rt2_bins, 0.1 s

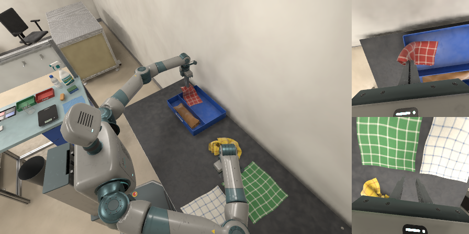R 593 -163 111, 0 0 -100, -98 -18 0, 38. L 694 626 125, 0 0 -100, 17 -99 0, 2. Base. Camera 320 -497 1150, 12 63 -77, 93 -35 -13

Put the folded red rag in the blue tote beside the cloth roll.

0 128 128 128 128 128 128 179 131 124 125 132 128 124 255 128 128 128
